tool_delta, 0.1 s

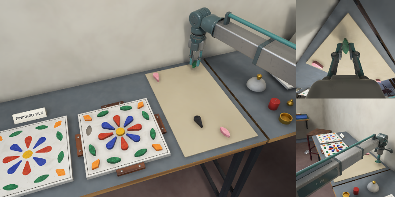R 199 723 980, 0 100 0, 91 0 -42, 20. Base. Camera 780, -3 70 71, 100 4 0

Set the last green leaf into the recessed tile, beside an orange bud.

R448474490500500494492 B500500500
